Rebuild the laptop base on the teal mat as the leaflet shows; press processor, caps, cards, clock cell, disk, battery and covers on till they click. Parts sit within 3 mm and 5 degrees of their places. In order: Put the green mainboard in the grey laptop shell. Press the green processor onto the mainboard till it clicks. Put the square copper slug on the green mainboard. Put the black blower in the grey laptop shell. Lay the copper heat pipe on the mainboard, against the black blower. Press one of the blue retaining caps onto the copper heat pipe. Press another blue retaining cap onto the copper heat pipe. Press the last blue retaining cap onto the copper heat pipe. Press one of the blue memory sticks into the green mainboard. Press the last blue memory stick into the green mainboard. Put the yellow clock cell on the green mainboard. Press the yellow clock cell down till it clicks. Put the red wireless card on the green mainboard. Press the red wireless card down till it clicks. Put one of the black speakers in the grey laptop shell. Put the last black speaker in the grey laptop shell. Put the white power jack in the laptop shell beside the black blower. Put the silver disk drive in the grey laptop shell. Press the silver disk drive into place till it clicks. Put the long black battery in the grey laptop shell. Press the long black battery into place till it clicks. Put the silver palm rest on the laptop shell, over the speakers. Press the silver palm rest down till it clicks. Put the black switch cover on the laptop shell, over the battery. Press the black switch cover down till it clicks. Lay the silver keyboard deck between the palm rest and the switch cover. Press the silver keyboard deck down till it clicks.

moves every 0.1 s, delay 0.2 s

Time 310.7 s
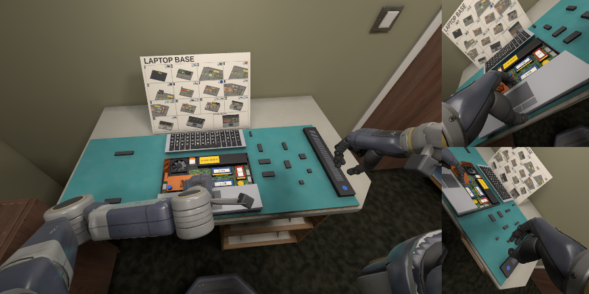C550 R578596317500600500450500586013t515533625i524561626m506561625r490540566l478539560e612602248 L489631311501600502510502400073t515497624i523409626m506409625r490458556l478459551e418607287

L498501501
L499500501
L499500501
hold
hold
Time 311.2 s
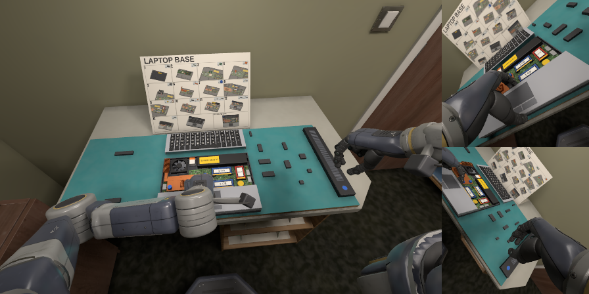C550 R578596317500600500450500586013t515533625i524561626m506561625r490540566l478539560e612602248 L489632312499600502510502400073t515497624i523410626m506410625r490458556l478459551e418607288

L499501500
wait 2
L499500499t501490500i500503500m500504499
Lt500496500i500501500m500502500
Lt500501500i500499500m500499500
L499499499t500502500i500498500m500498500
L499495499499500500500t500503500i500497500m500497500
L499490498
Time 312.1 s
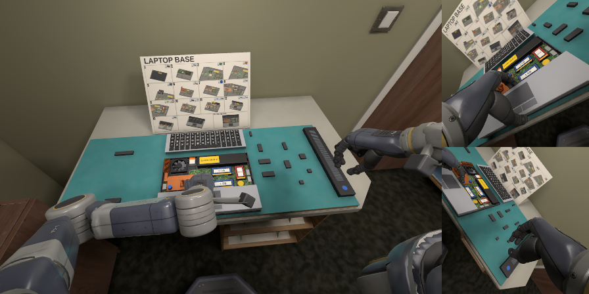C550 R578596317500600500450500586013t515533625i524561626m506561625r490540566l478539560e612602248 L489632312499600502510502400076t515500624i523409626m506409625r490458556l478459551e418607288

L500489492499500500500i499500500m500498500r500500501l500500501e505496506
L502491485i501500500r500500503e507498506
L504495480t500499501i500499500m500499500r500501503l500502505e508496508
L504498478i501499500r500502507l500501503e506482517
L502502483l501503504e503481516
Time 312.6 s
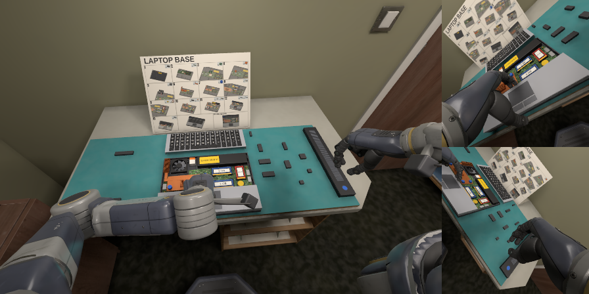C550 R578596317500600500450500586013t515533625i524561626m506561625r490540566l478539560e612602248 L490628306500600500510500400080t514502624i524407626m506406625r490458559l478459553e421605291

L501505489499500499500r500500504l501501503e501493506
L500505494r500500502l501501503
L499504498i500499500r500500502
L499504499l500500502
L499505499
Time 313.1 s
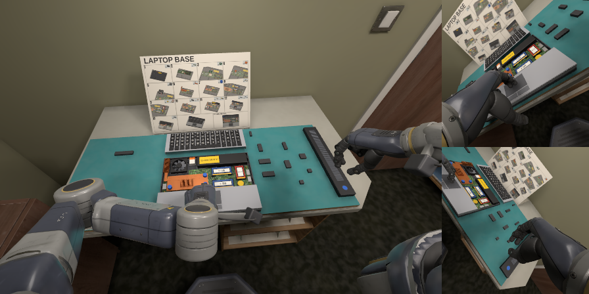C550 R577596317500600500450500586013t515533625i524561626m506561625r490540566l478539560e612602248 L491629302500600500510500400079t514501625i524406626m506406625r490460565l479461558e421601294

L499507499
L499509499
L499510499
L499510499m500499502
Li500500499
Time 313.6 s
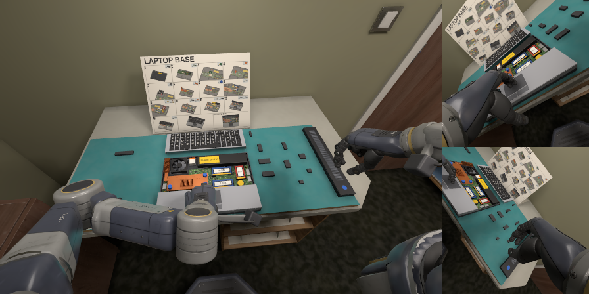C549 R578596317500600500450500586013t515533625i524561626m506561625r490540566l478539560e612602249 L491630302501600503510503401080t514501625i524406626m506406624r490460566l479461560e421601295

Lm501498502
L499509499496500501500
Lm501497503
hold
R499500501t500497500i500504500m500503500 L499508499
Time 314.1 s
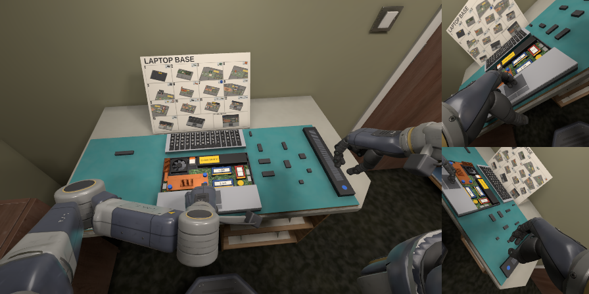C549 R577596317500600500450500586013t515533625i524561626m506561625r490540566l478539560e612602249 L491630302499600504510504401079t514501625i524406625m506407624r490460566l479461560e422601295

R501502505500496500500t500488500i500512500m500512500 L499502499
R503506510500492500500t500480500i500520500m500520500 L498494499i500500501m500496504e499494503
R508513519500485500500t500480500i500519500m500519500 L495479501m500497502e497469518
R512519527500478500500 L490464502498501499500m500499500e491444527
R515523532501473500500 L477461505499504499500m500502498e468436515
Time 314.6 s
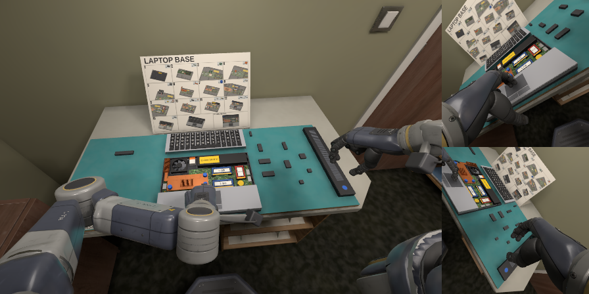C550 R580600322500600500439500579048t515516625i524579626m506579625r490540566l478539560e611602251 L490626302499600501510501401081t514501625i524405626m507403628r490460566l479461560e422595298

R516524534501471500500 L463467509499506500500m500502498e445447492
R516524535501470499500 L455472513499506500500e434468470
R516524535501470499500 L453475516500506500500e436484455
R516525535501470499500 L454476517500506500500e444491448
R517525535501471499500 L456477515500506500500e452496444
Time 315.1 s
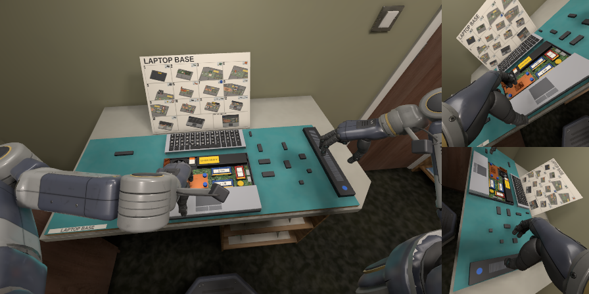C550 R589613341500600499407500536059t515509625i524584626m507584625r490540566l478539560e612596267 L471609308500600500501500400080t514501625i524406626m507405625r490460566l479461560e395572291

R515525531501474500500 L456478512500506500500e461500442
R513526526501478500500 L455480509500506500500e468504441
R509524517501485499500 L452484504500507500500e476509438
R504518507501493499500 L449487498500508500500e484514436
R502511501 L448492491501508500500e492519433
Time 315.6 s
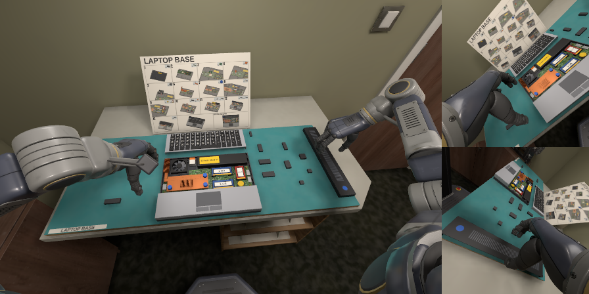C550 R596627357499600500400499492059t515509625i524584626m506584625r490540566l478539560e606584289 L447598314500600499488499401080t514501625i524406626m507405625r490460566l479461560e375573258

L448496484501508500500
L449499479500507500500
L450502477500507501500
L453503478500507501500
L456502481499507501500e514520474
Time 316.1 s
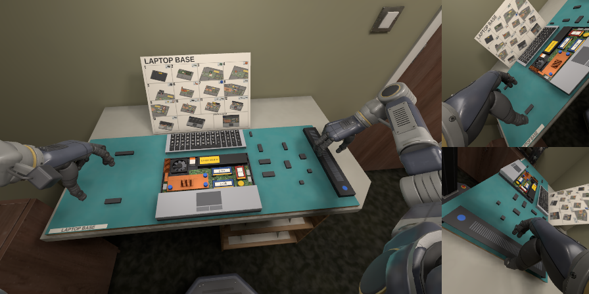C550 R597630358500600500400500491059t515509625i524584626m506584625r490540566l478539560e605584291 L419596306500600501475501403080t514501625i524406626m507405625r490460566l479461560e377585224

L466500487499506501500e509515490
L478499492e504507497
L488499496500502500500
L496499498500501500500
L500499499
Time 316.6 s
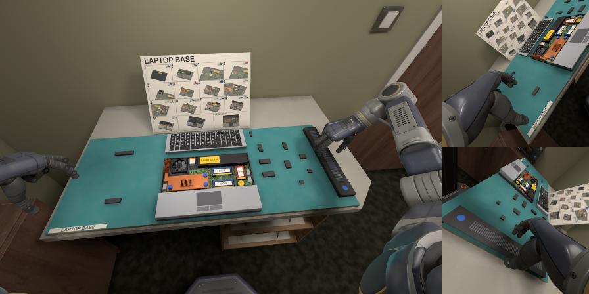C550 R597630358500600500400500491059t515509625i524584626m506584625r490540566l478539560e605584291 L403596300500600500466500406080t514501625i524406626m507405625r490460566l479461560e382592216

hold
hold
R499502498
R499505498
R499508498
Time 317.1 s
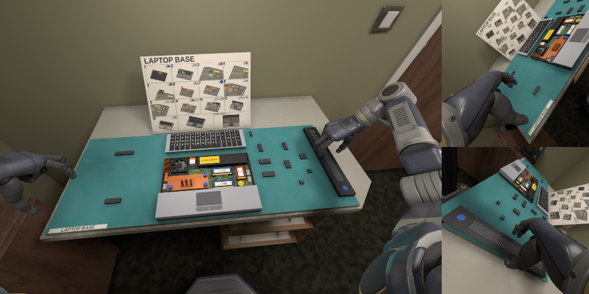C550 R596630357500600500400500491059t515509625i524584626m506584625r490540566l478539560e605584291 L403596300500600500466500406080t514501625i524406626m507405625r490460566l479461560e381591216

R499511498
R499510499
R500506499
R500503499
hold
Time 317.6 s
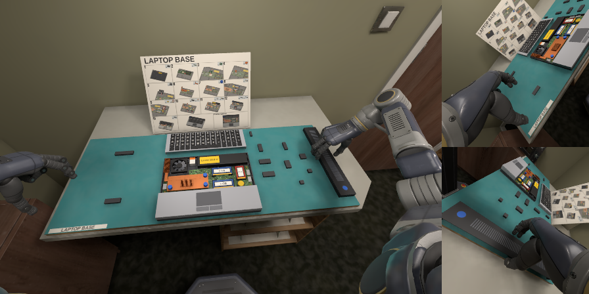C550 R596635357500600500400500491059t515509625i524584626m506584625r490540566l478539560e605587290 L403596300500600500466500406080t514501625i524406626m507405625r490460566l479461560e381591216

hold
R499498499i500498500m500498500
Rt500509500i500490500m500490500
R500498499t500511500i500488500m500488500
Ri500490500m500490500
Rt501500499i500499499m500500499
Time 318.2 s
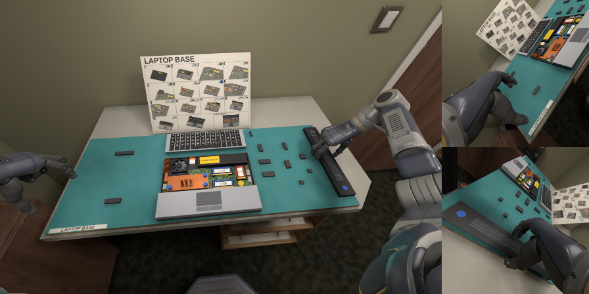C550 R596635357500600500400500491050t515513625i524578626m506578625r490540566l478539560e605587290 L403596300500600500466500406080t514501625i524406626m507405625r490460566l479461560e381591216

Rt501506499i499499499m500499499r500500498l500500499
Rt501509498i499498499r500500497l501500497
Rm500497499
Rt500509499i500495500m500495499r500500497
Rt500508500r500500497l501500498
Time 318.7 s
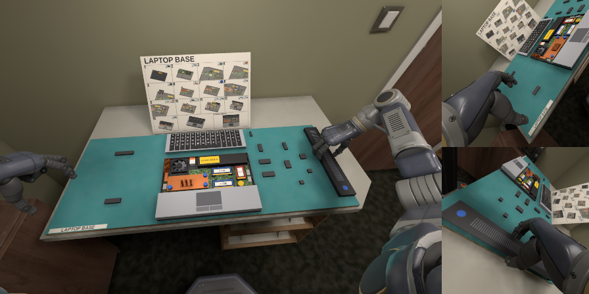C550 R596635357500600500400500491047t515514624i524577625m507577625r490540564l479539558e605587290 L403596300500600500466500406080t514501625i524406626m507405625r490460566l479461560e381591216

Rl500500498
Rr500500497l500500498
Rt500509499l500500498
Rr500501497l500501498
hold
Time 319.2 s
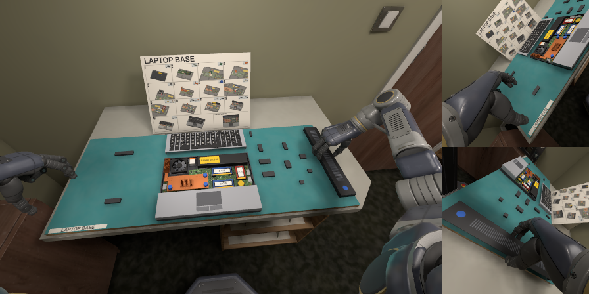C550 R596635357500600500400500491047t515514625i524576626m507576625r490540559l479540554e605587290 L403596300500600500466500406080t514501625i524406626m507405625r490460566l479461560e381591216

hold
R500494499r499501499l500501498
R500488499
R499478499
R496470499500501500500r500501499
R484470498500506499500
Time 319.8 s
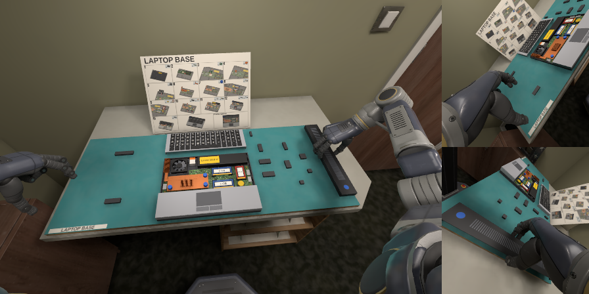C550 R596630357500600500400500491047t515514624i524576626m507576625r490542557l478541552e605585290 L403596300500600500466500406080t514501625i524406626m507405625r490460566l479461560e381591216

R471476497500512500500e506508487
R462486496500516500500e503516485
R458495496500518500500e499521485
R457499497500518501500e496522487
R457500497500518501500e495519490
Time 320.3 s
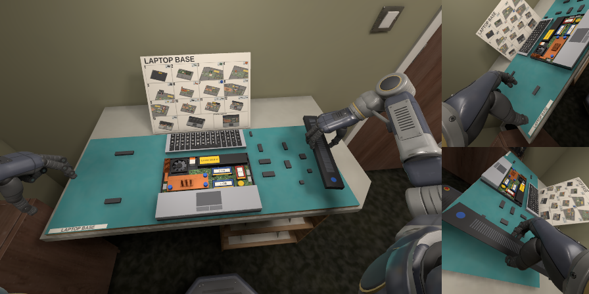C550 R580620356501600500401501513047t515514624i524576626m507576625r490542557l478541551e607591284 L403596300500600500466500406080t514501625i524406626m507405625r490460566l479461560e381591216

R457499497500518501500
R457499497500518501500
R457499497500518500500
R457499497500518500500
R457499497500518501500e491509502
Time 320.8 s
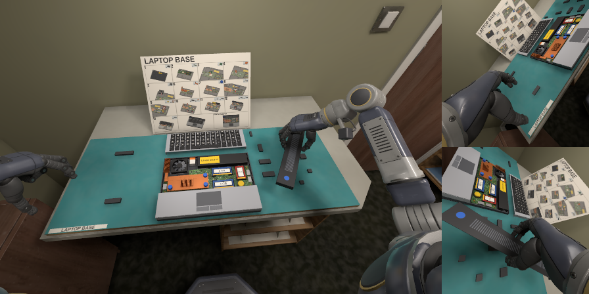C550 R557620355501600500411501546047t515514624i524576626m507576625r490542557l478541551e603600280 L403596300500600500466500406080t514501625i524406626m507405625r490460566l479461560e381591216

R458500496500518501500e491507505
R458500496500517500500e488506509
R457499497501517500500e485505514
R457499497501518500500e483503517
R458499497500518501500e480501520
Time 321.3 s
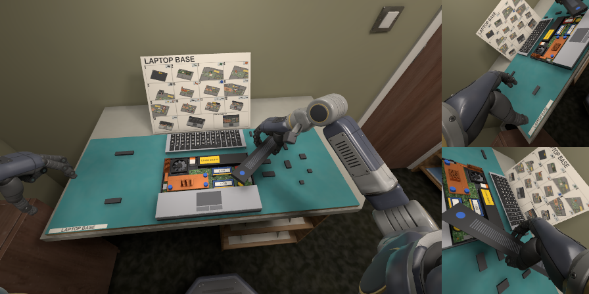C550 R533620354501600500431500572047t515514624i524576626m507576625r490542557l478541551e597604284 L403596300500600500466500406080t514501625i524406626m507405625r490460566l479461560e381591216

R458499497500518501500e477500523
R458500497500518500500e473498525
R458500497500518500500e469496527
R458499497500518500500t502508499m499496499
R458499496501518500500
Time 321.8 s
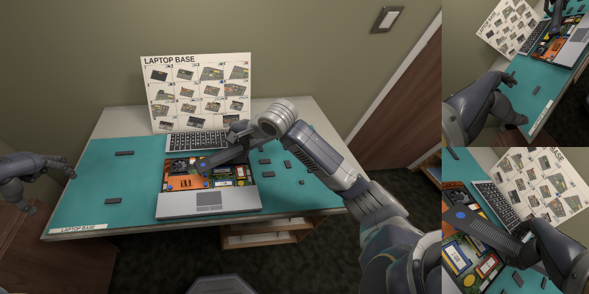C550 R510621353500600500459500591047t515514624i524576626m507576625r490542557l478541551e584604297 L403596300500600500466500406080t514501625i524406626m507405625r490460566l479461560e382591216

R459499497501518500500
R464502497500515500500
R472504497500512500500
R484507498500508501500t499509499e483497505
R494508499
